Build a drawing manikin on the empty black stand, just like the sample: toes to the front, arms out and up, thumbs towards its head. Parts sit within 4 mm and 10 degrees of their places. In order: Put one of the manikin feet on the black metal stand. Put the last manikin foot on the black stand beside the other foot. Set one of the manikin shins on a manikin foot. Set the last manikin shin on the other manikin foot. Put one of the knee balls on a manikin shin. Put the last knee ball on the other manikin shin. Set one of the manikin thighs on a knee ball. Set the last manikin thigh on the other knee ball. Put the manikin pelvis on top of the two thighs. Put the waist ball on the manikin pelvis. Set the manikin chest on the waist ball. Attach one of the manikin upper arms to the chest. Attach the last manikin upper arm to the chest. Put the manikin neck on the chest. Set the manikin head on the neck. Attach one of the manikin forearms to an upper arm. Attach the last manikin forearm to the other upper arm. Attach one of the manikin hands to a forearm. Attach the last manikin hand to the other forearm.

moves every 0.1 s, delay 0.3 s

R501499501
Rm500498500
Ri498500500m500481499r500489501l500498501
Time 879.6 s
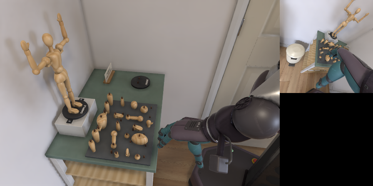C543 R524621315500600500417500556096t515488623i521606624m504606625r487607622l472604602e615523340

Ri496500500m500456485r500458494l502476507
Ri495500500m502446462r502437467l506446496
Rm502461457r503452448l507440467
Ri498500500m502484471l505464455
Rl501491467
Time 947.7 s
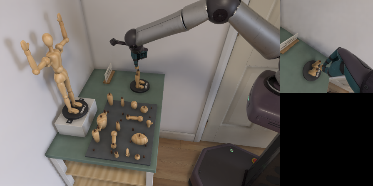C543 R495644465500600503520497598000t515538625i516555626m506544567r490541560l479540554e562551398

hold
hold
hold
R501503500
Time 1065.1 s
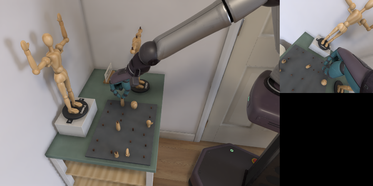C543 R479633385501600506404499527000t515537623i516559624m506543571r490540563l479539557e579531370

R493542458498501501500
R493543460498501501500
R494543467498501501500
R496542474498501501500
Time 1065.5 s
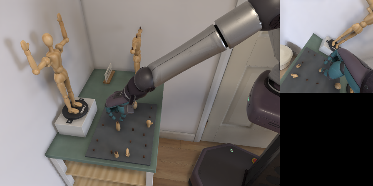C543 R475647367501600503404500528007t515531624i515563625m506543574r490540566l479539559e573541358

R498535484
R500526491
R501514497
hold
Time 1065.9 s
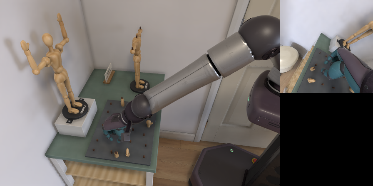C543 R472663355500600501404500529007t515531624i515563625m506543574r490540566l479539560e568555348

hold
hold
hold
hold
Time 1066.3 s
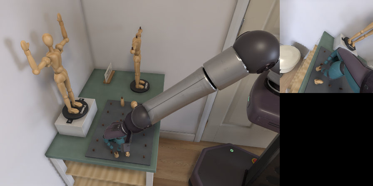C543 R472670352500600500404500530007t515531624i515563625m506543574r490540566l479539560e566560345

hold
R500498501
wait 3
R501505500
R501511500
R502516500
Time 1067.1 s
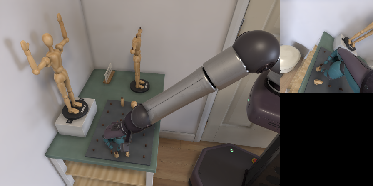C543 R472670352500600500404500529007t515531624i515563625m506543574r490540566l479539560e566560346

R502517501
R502514501
R501510500
hold
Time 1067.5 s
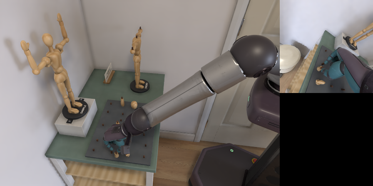C543 R472674352500600500404500529007t515531624i515563625m506543574r490540566l479539560e565563345

hold
hold
Rt500504500i501495500
hold
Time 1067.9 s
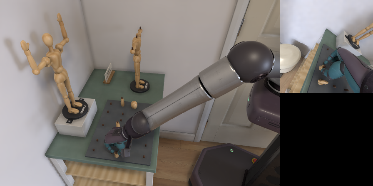C543 R472678352500600500404500529007t515531624i515563625m506543574r490540566l479539560e564566344

Rt500504500i500495500
Rt500504500i500495500
Rt500504500i500495500
Rt500504500i501494500
Rt500502499i501497499
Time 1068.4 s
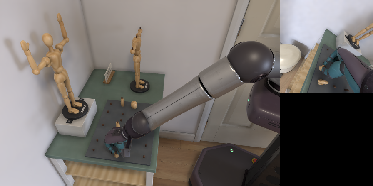C543 R472678352500600500404500529000t515535624i516558626m506543574r490540566l479539560e564566344

Rt500505498i501494497m500500497r500501498l500500498
Rr500500497
Rt501507498i501494498m500500497l501500497
R501497501m500500497r500500497
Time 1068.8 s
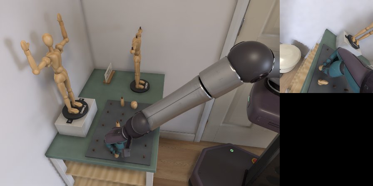C543 R472678352500600500404500529000t515536624i517555626m506543574r490540566l479539559e564566344

R501494501m500500497r500500497l501500498
R501491500
R501486500i501493498m500500497r499501498l500501498
R501481500
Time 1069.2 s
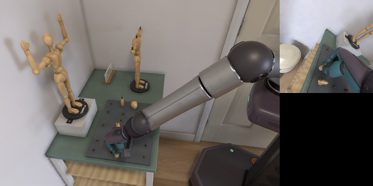C543 R472678352500600500404500529000t515537624i517555626m507543570r490540562l479539556e564566344

R501477501
R502476501
R502483500
R501491500
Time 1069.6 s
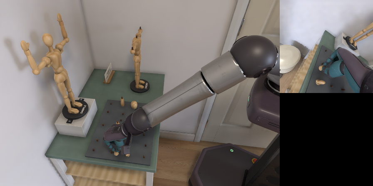C543 R472673352500600500404500530000t515537624i517554626m507543567r490541560l479540554e565563345

hold
hold
hold
R501490504
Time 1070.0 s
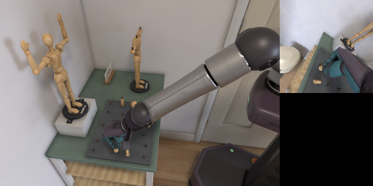C543 R472668352500600500404500529000t515537624i517554626m507543566r490541560l479540554e567558346

R500479510500499500500
R498467521
R497461531
R497457540500499500500
R498456545
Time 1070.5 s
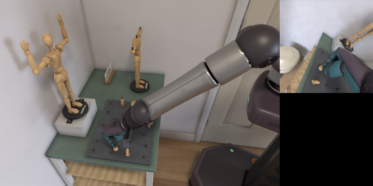C543 R471665353500600500404500529000t515537624i517554626m507543566r490541560l479540554e567556347

R500457550500499501500
R501458551
R502459551500499501500
R503460552
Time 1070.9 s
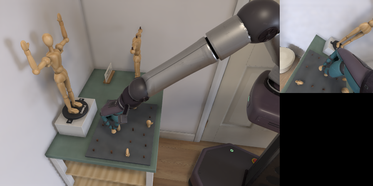C543 R470650367500600500404500528000t515537624i517554626m507543566r490541560l479540554e569545360

R505461553500498500500
R506461553
R508462553500499501500
R509462553500499501500t502506498m500501500r500501499l500501499
